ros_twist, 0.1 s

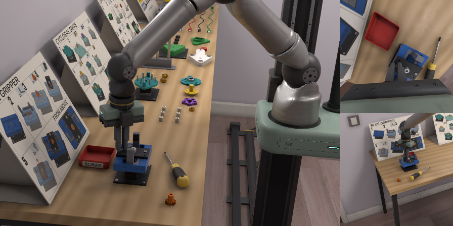R 337 -500 88, 0 0 -100, -52 86 0, 7. Camera 1626 -271 765, -91 -7 -40, -10 99 4

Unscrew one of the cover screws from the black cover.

twist: {linear: {x: -0.002, y: 0.004, z: 0.001}, angular: {x: 0.00, y: 0.01, z: 2.11}}
gripper: {position: 0.000}
